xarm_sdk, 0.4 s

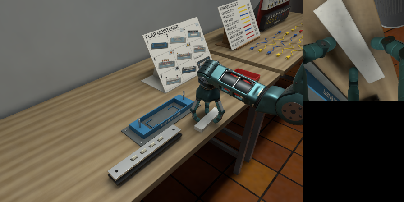R 400 10 22, -6 -1 -100, -70 72 3, 62, tips 0 -39 153, 34 20 153, -34 20 153. Base. Camera -81 563 590, 71 -43 -56, -55 -84 -5
arm.set_servo_cartesian([400.3, 10.3, 21.7, 178.3, -2.9, -135.6])
arm.set_gripper_position(357)
arm.move_thumb(0.0, -39.5, 152.6)
arm.move_index(34.0, 19.6, 152.9)
arm.move_middle(-34.1, 19.7, 152.5)
base.move(0.0, 0.0, 0.0)

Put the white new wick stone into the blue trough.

arm.set_servo_cartesian([400.2, 10.2, 20.9, 178.4, -2.8, -135.6])
arm.set_gripper_position(285)
arm.move_thumb(0.0, -30.5, 152.6)
arm.move_index(26.0, 15.1, 152.9)
arm.move_middle(-26.6, 15.2, 152.5)
